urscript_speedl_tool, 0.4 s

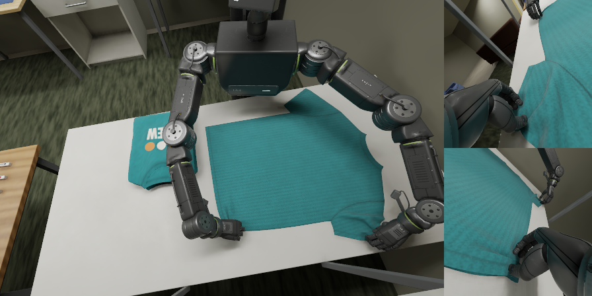R -28 802 71, 0 100 0, 100 0 -3, 19, tips 11 24 104, 17 55 105, 3 58 105, -10 54 102, -24 56 92. L 462 802 45, 0 100 0, 78 0 62, 19, tips 12 -26 103, 17 -57 105, 3 -58 105, -10 -55 102, -24 -57 92. Base. Camera 815, -7 89 45, 100 8 0

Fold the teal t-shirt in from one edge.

speedl(in_tool([0.007, 0.009, -0.001, 0.00, 0.00, 0.00]), a=5) # right
rq_move(255) # right
set_thumb([0.010, 0.073, -0.044]) # right
set_index([-0.003, -0.046, -0.017]) # right
set_middle([0.000, -0.025, -0.007]) # right
set_ring([0.000, -0.006, 0.000]) # right
set_little([0.000, -0.004, 0.000]) # right
speedl(in_tool([0.006, 0.008, -0.001, 0.00, 0.00, 0.00]), a=5) # left
rq_move(255) # left
set_thumb([0.010, -0.073, -0.042]) # left
set_index([-0.002, 0.044, -0.016]) # left
set_middle([0.002, 0.025, -0.008]) # left
set_ring([0.000, 0.004, 0.000]) # left
set_little([0.000, 0.004, 0.000]) # left
set_base([0.000, 0.000, 0.000])
